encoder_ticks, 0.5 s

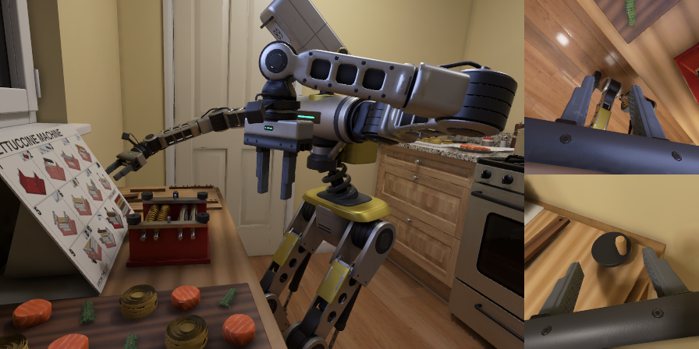R joints 64 74 -86 57 163 -36 95, 561 -537 60, 80 32 -50, 37 -93 0, 70. L joints 106 62 -92 111 -78 99 -112, 401 270 197, 0 0 -100, 31 -95 0, 40. Torso joints 339. Base. Camera 709 703 341, -53 -82 -22, -84 54 5
2778,2885,1072,2697,3900,1634,3126,70,3257,2749,1006,3306,1158,3176,771,40,339,0,0,2048

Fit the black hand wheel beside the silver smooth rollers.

2724,2767,1171,2561,3840,1602,3131,70,3257,2749,1006,3307,1158,3176,772,40,339,0,0,2048
